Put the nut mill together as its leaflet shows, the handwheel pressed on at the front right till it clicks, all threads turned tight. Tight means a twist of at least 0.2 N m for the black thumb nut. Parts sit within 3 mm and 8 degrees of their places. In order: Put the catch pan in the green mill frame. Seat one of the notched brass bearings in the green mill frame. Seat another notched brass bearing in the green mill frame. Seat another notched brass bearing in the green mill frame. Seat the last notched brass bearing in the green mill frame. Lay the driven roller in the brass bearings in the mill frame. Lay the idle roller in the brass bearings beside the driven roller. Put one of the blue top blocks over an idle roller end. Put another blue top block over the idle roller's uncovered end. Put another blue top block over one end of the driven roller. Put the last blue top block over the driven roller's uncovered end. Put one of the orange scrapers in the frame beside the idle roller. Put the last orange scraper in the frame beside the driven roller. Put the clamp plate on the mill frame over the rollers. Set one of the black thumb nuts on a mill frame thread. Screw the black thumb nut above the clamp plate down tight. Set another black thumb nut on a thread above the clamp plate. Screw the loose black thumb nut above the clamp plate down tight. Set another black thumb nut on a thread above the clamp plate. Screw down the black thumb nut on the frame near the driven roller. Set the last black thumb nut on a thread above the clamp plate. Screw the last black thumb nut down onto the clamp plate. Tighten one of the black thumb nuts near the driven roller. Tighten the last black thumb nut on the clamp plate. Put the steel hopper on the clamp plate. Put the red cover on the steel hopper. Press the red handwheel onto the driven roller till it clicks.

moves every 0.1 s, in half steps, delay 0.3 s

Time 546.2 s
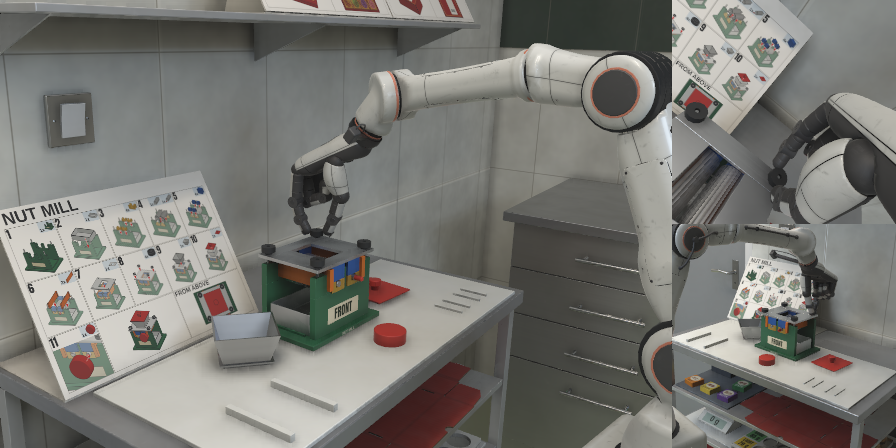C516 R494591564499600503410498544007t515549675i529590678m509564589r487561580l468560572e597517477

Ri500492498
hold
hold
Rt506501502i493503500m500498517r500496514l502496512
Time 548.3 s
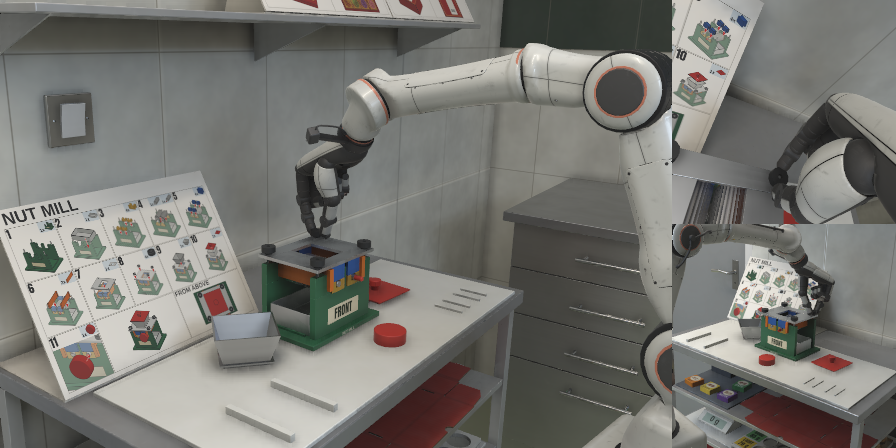C516 R493591564499600502448497586003t514552675i522590677m510563590r486559581l469559573e596516472

R503498497500510500500
R503498499500510500500t517534485r500501499
R503498499500510500500
R501498498501510498500
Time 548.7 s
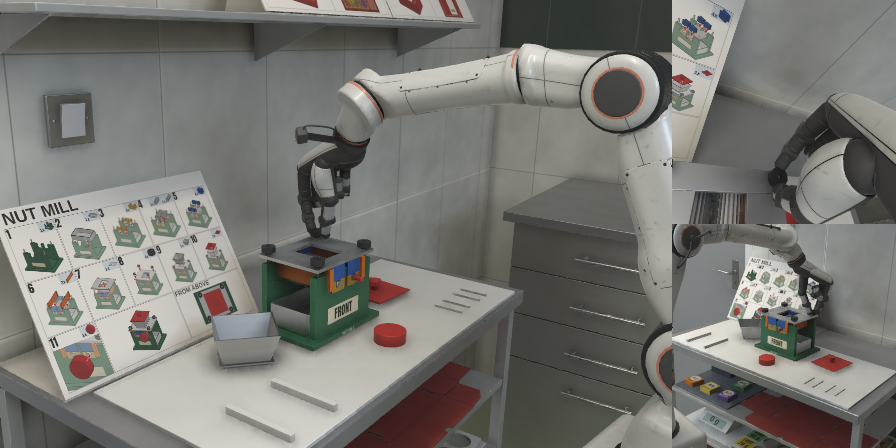C516 R493591564500600503456498590003t514553675i525589677m510564589r486560580l469560572e595516472

R501498498500510500500t518533485
R503498499500510500500
R503498499500510500500t520534485
R503498499500512500500
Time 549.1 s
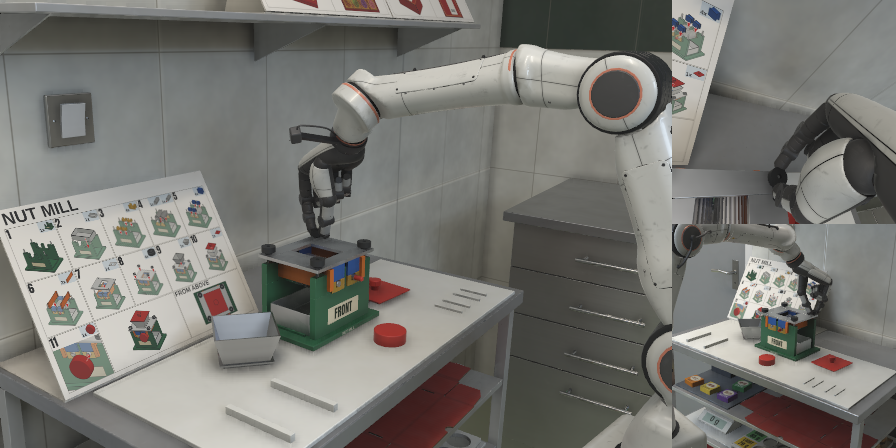C516 R493591564500600503462497592002t513553674i525589677m510564589r486561579l469560572e594517472

R503498499500512500500t521534485
R503498499501512498500
R503498499501510498500t523534485
R503498499498510499500
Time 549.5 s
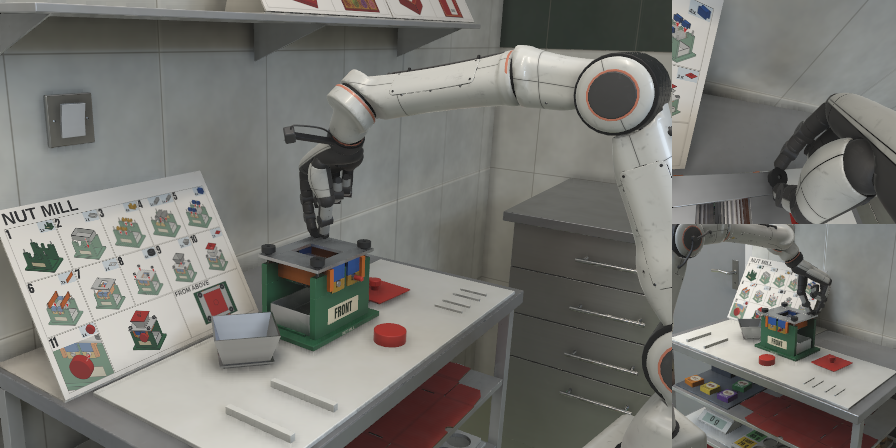C516 R493591564499600503468497595002t514553674i526589677m510564589r486561579l469560572e593517472

R503498499498508499500
R503500499500506500500
Rt524534485
hold
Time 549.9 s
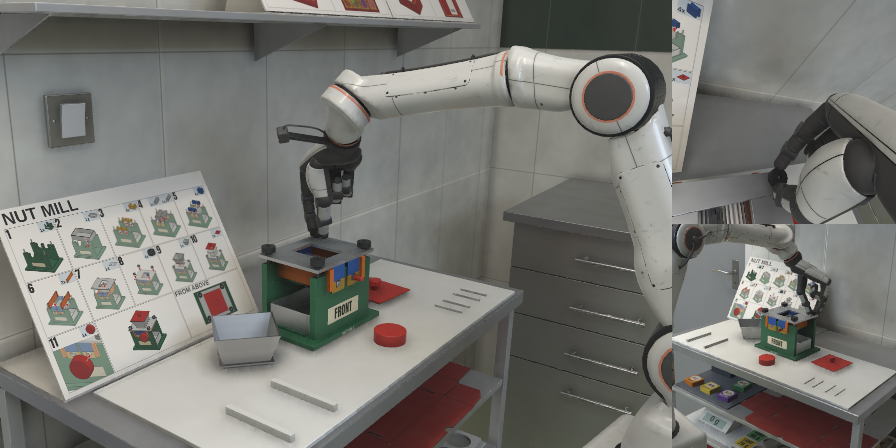C516 R493591563500600502474498596002t514553674i526589677m510564589r486561579l469560572e591518472

Rt517527490i501473490
Rt507509498i499491498
R503498499t500499500i500501500
Rt500499500i500501500
Rt501498500i500502500
Rt501498500
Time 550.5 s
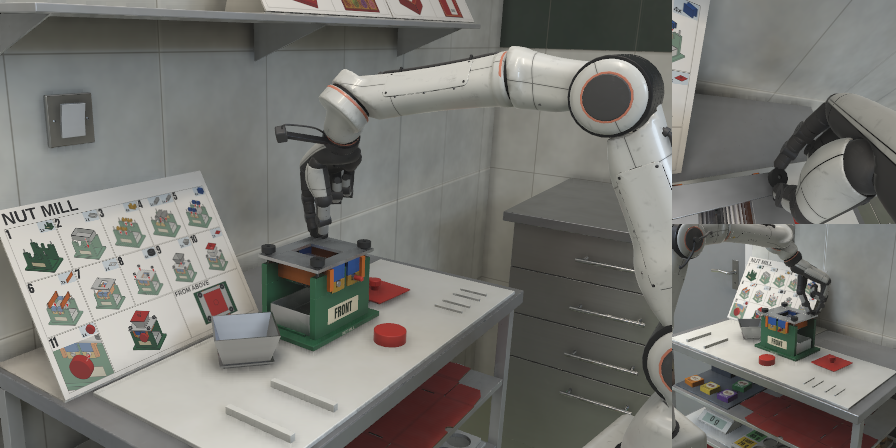C516 R493591563500600503475497597004t513552675i526590678m510564589r486561579l469560572e591518472

R504498499500498500500t501498500i500501500
R504496499500488500500
R506492500500478500500
R506494500500460500500
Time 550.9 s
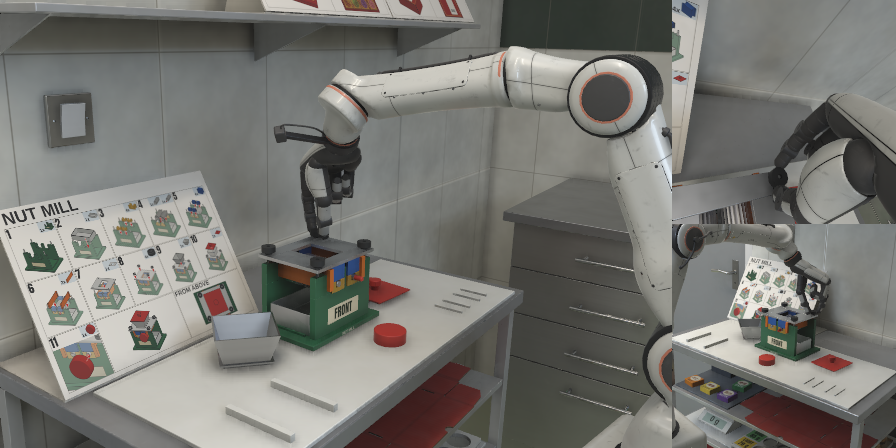C516 R493591563500600503475497597007t513550674i526593678m510564589r486561579l469560572e591518472

R504496499500446500500
R506496502499442502500i500499499
R504496501499444504500r501500500l499500500
R504496501499448504500
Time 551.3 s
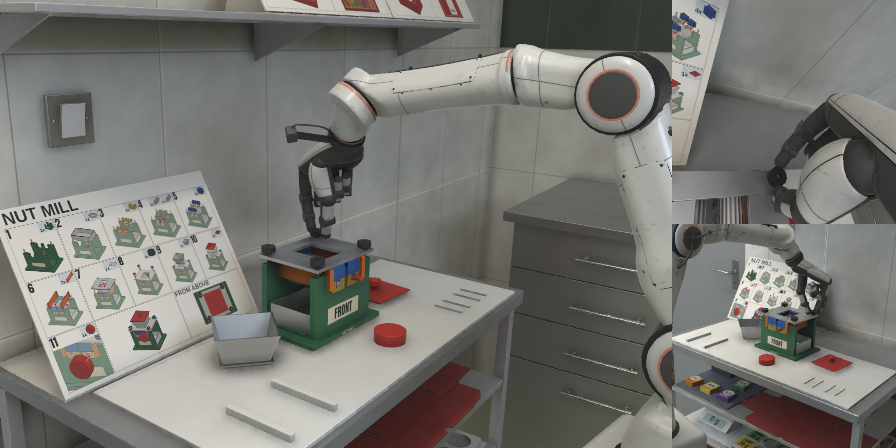C516 R494591563501600503454498589009t514549674i526594678m510564589r486561579l469560572e596516472

R504496499501452503500i501499500
R504496501501460503500r499500500l501500500
R502494501499472504500i501498500l501500500
R503496499
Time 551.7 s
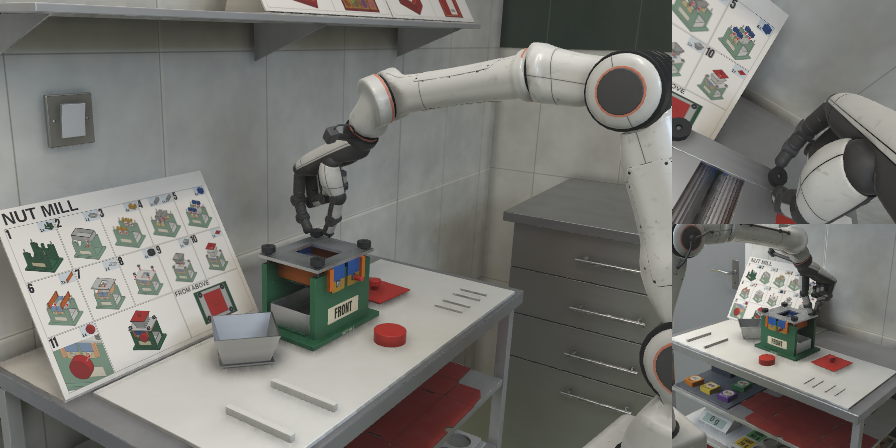C516 R494591564500600503423498563009t514549674i526594677m510564589r487561579l468559572e598516474

hold
R503498499i499499500
R502498501500500500500t504497502i498500500m500499504r500499503l501499503
R500500500t508500502i495505500m499497517r500496515l502496513
